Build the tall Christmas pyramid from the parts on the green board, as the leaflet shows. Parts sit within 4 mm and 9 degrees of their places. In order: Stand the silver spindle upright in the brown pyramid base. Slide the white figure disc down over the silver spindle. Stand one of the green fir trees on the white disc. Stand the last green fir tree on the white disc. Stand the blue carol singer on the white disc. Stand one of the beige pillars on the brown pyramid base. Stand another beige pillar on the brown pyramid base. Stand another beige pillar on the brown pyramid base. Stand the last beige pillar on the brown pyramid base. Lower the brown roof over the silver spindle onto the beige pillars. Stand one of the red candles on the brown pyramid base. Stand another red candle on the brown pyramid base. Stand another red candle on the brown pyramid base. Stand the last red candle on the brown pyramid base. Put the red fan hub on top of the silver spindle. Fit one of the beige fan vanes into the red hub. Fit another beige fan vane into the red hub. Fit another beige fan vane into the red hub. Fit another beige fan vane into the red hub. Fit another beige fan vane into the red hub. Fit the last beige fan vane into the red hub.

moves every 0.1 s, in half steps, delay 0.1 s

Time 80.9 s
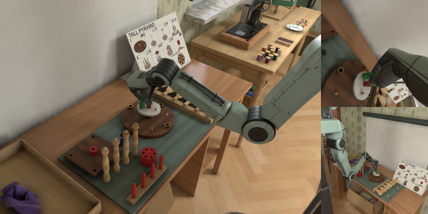C539 R498669473517592536417494555002t520542648i521571650m509555575r487551567e592643412

R500504503
R500504503
R500506500
R499506498
R500508497
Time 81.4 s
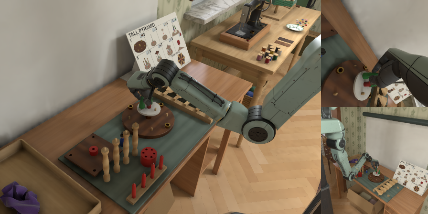C539 R497670474517592536417494555002t520542648i521571650m509555575r487551567e593643413

R502508499
R502508499
R500506500
R500506500
hold
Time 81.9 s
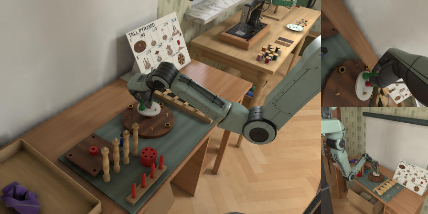C539 R498672474517592536417494555002t520542648i521571650m509555575r487551567e593643412

R500500500
hold
hold
Rt501505499i501494499
R500502500t501500500i500499500
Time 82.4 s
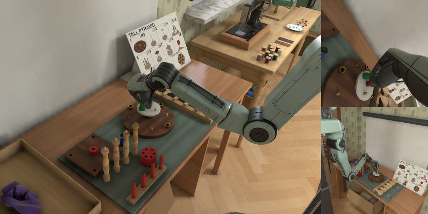C539 R498673474517592536417494555001t520542648i521571650m509555575r487551567e593643412

Rt500499500i500501500
hold
Rt500499500i500501500
Rt500499500
Rt500495500i499505500m500500501r500500501
Rt500491500i499508499m500500502r500498506
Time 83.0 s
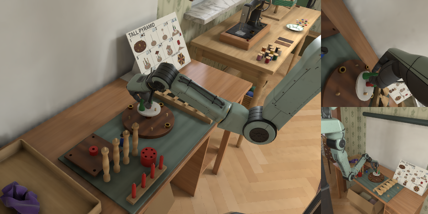C539 R497673474517592536417494555005t520540648i521573651m509555575r487551567e593643412

Rt500493500m500499505r500497508
Rt500497500i500503500m499499507r500498508
R499496498m500496508r500500506
R496482493m500499508r500500504
R493466485498500501500t500498500i500501500m500500506
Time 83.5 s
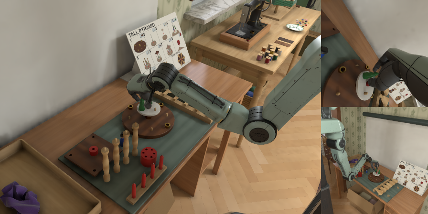C539 R497673474517592536417494555015t520533648i521580650m508552583r487548577e593643412

R489454475495500504500t500497500i499502499
R484450466490498506500m500501502r500500501
R483474462479496510500i499501500m500500501
R483504462472494514500
R485520465469494516500
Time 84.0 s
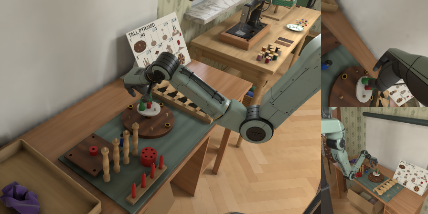C539 R494663466512595529416494554018t519530648i520582650m508553589r487548579e590642412

R487524466468496518500
R488528465466496519500
R485528465466494519500
R485528465468494518500
R485530465468494518500
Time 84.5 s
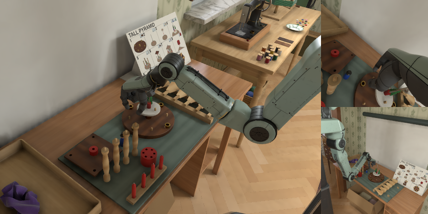C539 R489670455495600499414496551018t520530648i520582650m508552589r487548580e595644413

R485532465468494518500
R487530466470494518500
R491532474479496513500
R493532485490500506500
R495518494
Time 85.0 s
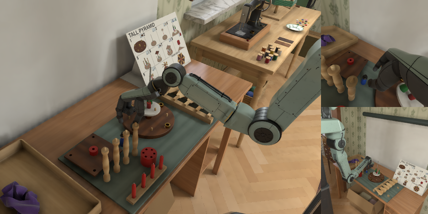C539 R485678444482594472412497548018t520530648i520582650m508552589r487548580e599645413

R499506498
hold
hold
hold
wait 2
R499514496
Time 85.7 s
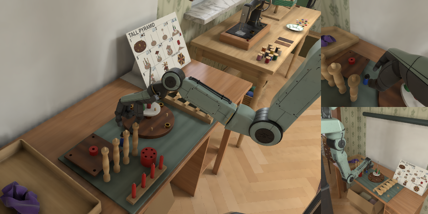C539 R484680444481594471412497548018t520530648i520582650m508552589r487548580e600645413

R495530491500498497500
R494542487
R491544487t500501500i500498500
R492540488t500502500i500497500
R495530491t500506499i501493499m500500497r500501497
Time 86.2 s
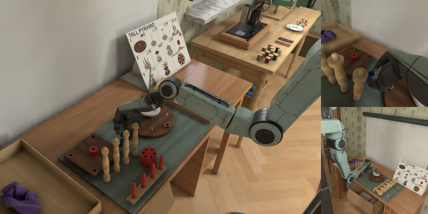C539 R482690441483594471412498547017t520530648i520582650m508552589r487548580e599645412

R498518494t500502500i501497500m500500501r499500500
Rt500503500i501495500r500500501
R499502498t500502501
R499502498i500495500
Rt500504500i500495500
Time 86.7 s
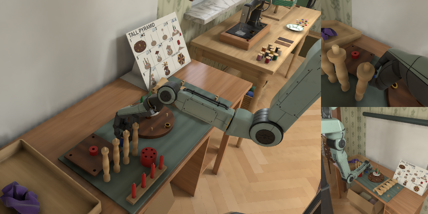C539 R482693440482594471412498547009t520535649i521575650m508552590r487548580e599645412

Rt499505500i500495500
Rt500503499i500498499m500500499
Rt501506498i501495498m500500497r500500498
Rt501510497i501491497m500499496r500500496
Ri502490497m500500496
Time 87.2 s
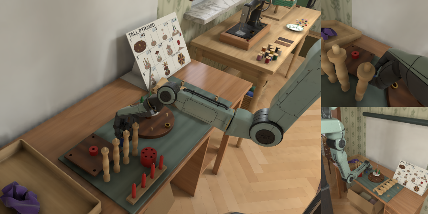C539 R482693440482594471412498547007t520537648i521573650m508552588r487548579e599645412

Rt501510498m500500496r500500496
Rm500500496r500500497
Rm500500496r500500497
Rm500500496r500500497
R500498500
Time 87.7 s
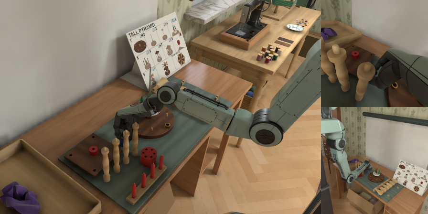C539 R482693440482594471412498547006t520537649i522572650m508552582r487549573e599645412

R503482500500502500500m500500496r500501497
R508464503500506500500
R526456512500516500500m500501497r500501497
R547458520499528498500
R556458525499536498500m500501498r500501498
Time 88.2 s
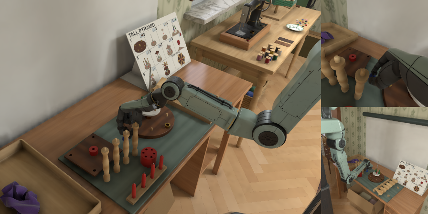C539 R486686442480594472417498555006t520537649i522572650m508553577r487550569e602645411

R556460525499538498500
R555462527499538498500
R555464529499538498500r500501499
R553464534500536497500
R551466535500536497500
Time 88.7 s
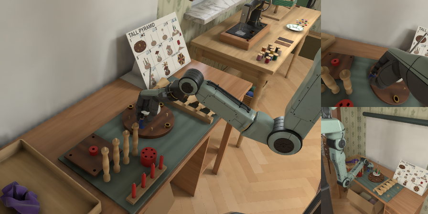C539 R501675449472594480441500581007t520537649i522572650m508554575r487551567e613647406

R549468542500538497500
R546472547499538498500
R539474548499538498500
R531478548500538497500
R518486548500538497500
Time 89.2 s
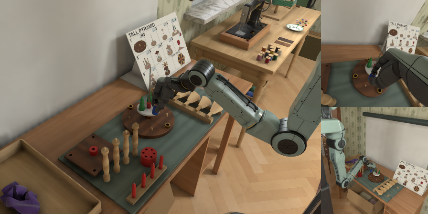C539 R513667462467594490473501596007t520537649i522572650m508554575r487551567e616647405

R507494544500538497500
R496502541500538497500
R489508536500534497500
R491518526499524498500t502510497
R496526514499512498500
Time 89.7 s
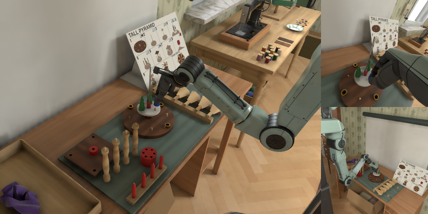C539 R513667473467594500506502600007t520537649i522572650m508554575r487551567e608646409

R498518504502504499500
R500506500
hold
hold
hold
hold
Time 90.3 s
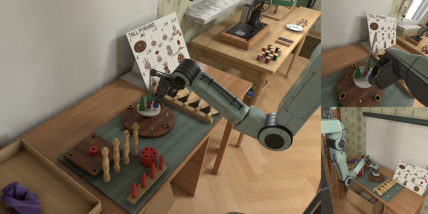C539 R513670474467595502509501600006t520537648i522572650m508554575r487551567e606646409

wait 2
R499504498499500498500
R497506500
R497506500497500497500
R498506501
R498504501
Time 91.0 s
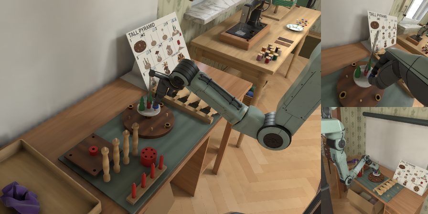C539 R512671474469595500509503600006t520537648i522572650m508554575r487551567e605646409

R500504500
R501504502
R501504502
R500504500
R500506500
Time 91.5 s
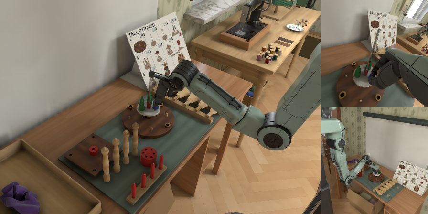C539 R512673474469595500509503600006t520537648i522572650m508554575r487551567e605646409

R500506500
R502506499
R502508499
R500508500
R500508500
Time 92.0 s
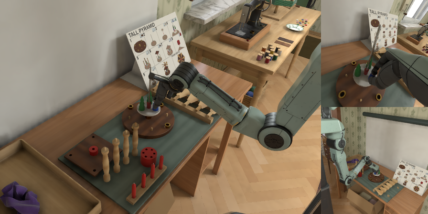C539 R512674474469595500509503600006t520537648i522572650m508554575r487551567e606646409

R500506500
hold
hold
R500500500t502507498i501493498
Rt501502499i500498499
R500502500t500499500i500501500
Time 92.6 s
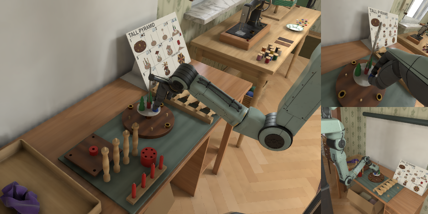C539 R512676474469595500509503600007t520537648i522572650m508554575r487551567e606646409

hold
Ri500501500
Rt500499500i500501500
R500500500t500497500i500503500
Rt500493500i499508500m500499503r500499504
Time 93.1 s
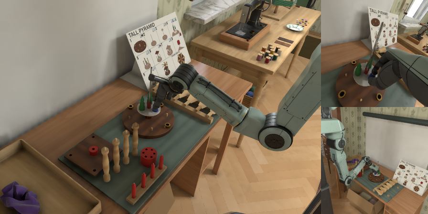C539 R512676474469595500509503600010t520535649i522575650m508554575r487551567e606646409

Rt499494500m500499507r500498506
Rt499497500m499501509r500499506
R500496500i499501500m500500507r500499507
R506484500i499500500m500500503r500499506
R511466501m500500503r500499505
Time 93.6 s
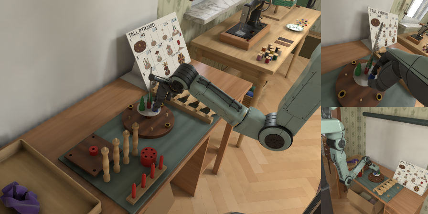C539 R512675474469595500509503600019t519529649i520582650m508553585r487549575e606646409

R517448498502500499500
R517436496502498499500m500500503r500500502
R508436485502486499500
R496442471502474496500m500500502
R482454449503468495500m500500502
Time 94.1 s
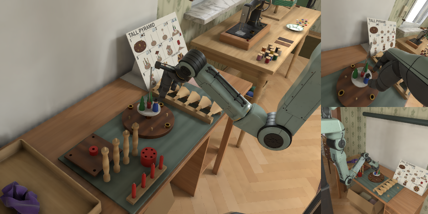C539 R516660472470595500502501600019t519530649i520582650m508553588r487549580e606646409

R474466433506466495500
R470472423506464495500
R472476421503464495500
R469480424503464495500
R466488427503464495500
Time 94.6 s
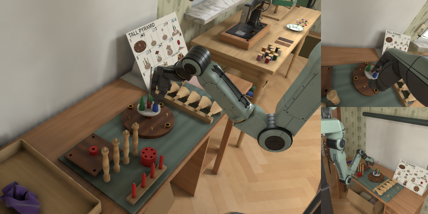C539 R509651452476597496470497595019t519530649i520582650m508553589r487549580e605646407

R461496428502464496500
R460504429502464496500
R459510432503466495500
R462516438503468497500
R473524460502478499500
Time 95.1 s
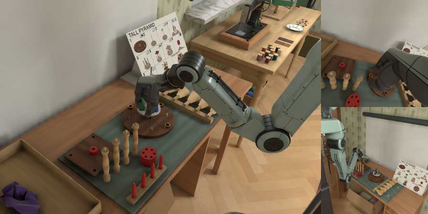C539 R499652433483598493440496580019t519530649i520582650m508553589r487549580e601646406

R487526482
R496518495
hold
hold
hold
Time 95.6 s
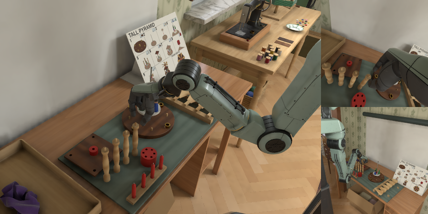C539 R496656429484598492435495576019t519530649i520582650m508553589r487549580e602646405

hold
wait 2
R499516498500498500500
R496532498
R495544497
R493546495t500502500i500498500
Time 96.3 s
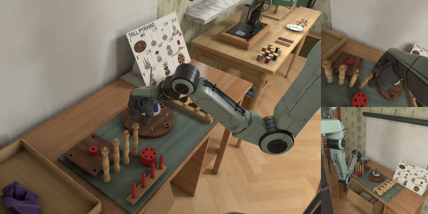C539 R495661429484598492434496575019t519530649i520582650m508553589r487549580e603646405

R495542497i500497500r500500499
R496532498t501506499i501493499m500500497r500500497
R496518498t500502500i500497500m499500500r500499500
R497508500t500504500i501496500r500500501
Ri500497501m500500502
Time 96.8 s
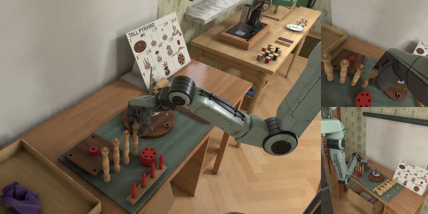C539 R494669428484598492434496575012t520534648i521577650m508552588r487548579e606646404

R500502500t500503500i501495500m500500501
Rt499503500i500494500
Rt500504500i501494500
Ri501495500
Rt500504500i501494500
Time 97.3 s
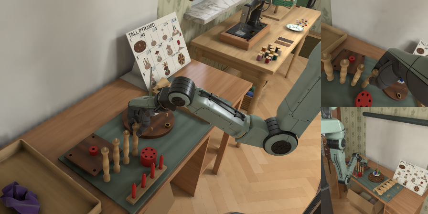C539 R494670428484598492434496575004t519538649i521570651m508552590r487549580e606646404

Rt500502499i500496498
Rt501507498i501492497m500500497r500500497
Rt501511497i501489496m500500496r500500496
hold
Rt501512497i502489497m500500496r500500497
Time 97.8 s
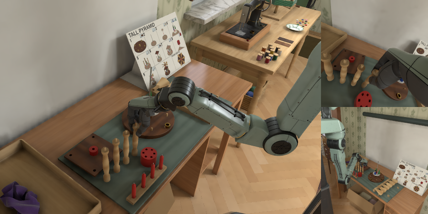C539 R494670428484598492434496575002t519539648i522568650m508553587r487549577e606646404

Ri502489496m500500496r500500497
R500496500r500500497
R500482500m500500496r500500497
R500466503m500500496r500501497
R496450517
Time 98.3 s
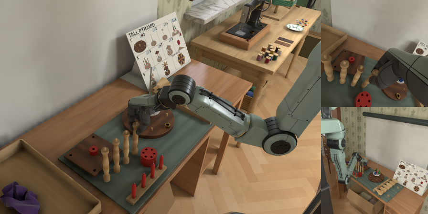C539 R494667428484598492435495575002t519539648i522568650m508553581r487549572e606646404

R492442536t502512497m500500497r500501497
R486442563
R481450582499498498500m500501497r500501497
R479454592
R481456594
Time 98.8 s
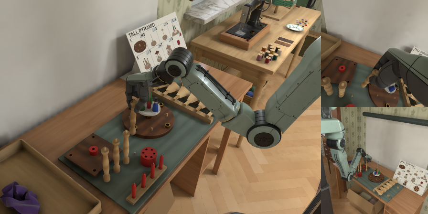C539 R490653443484598491434496575003t519539649i522568650m508553577r487550568e595644409

R482462595
R487472598
R493482602
R497490603501498502500
R500498603
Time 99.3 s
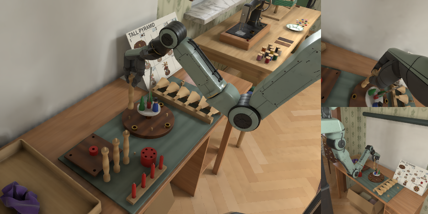C539 R487645470485598491433497574003t519539649i522568650m508554576r487551567e583638421

R508506601
R529520589
R549536574
R560546554
R560548535500498500500
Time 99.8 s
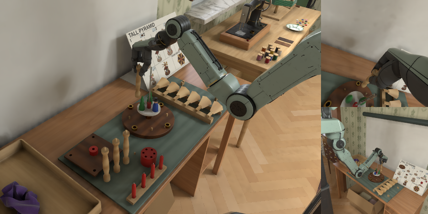C539 R494650494485598491433496574003t519539649i522568650m508554576r487551567e584636432

R540544518
R517534507
R503518500
R500506500
hold
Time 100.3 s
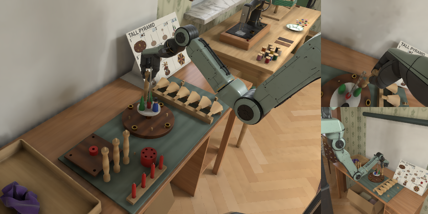C539 R501659498485598490432496573003t519539649i522568650m508554576r487551567e591639431

hold
hold
R499500498
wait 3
R500502500
R500506500
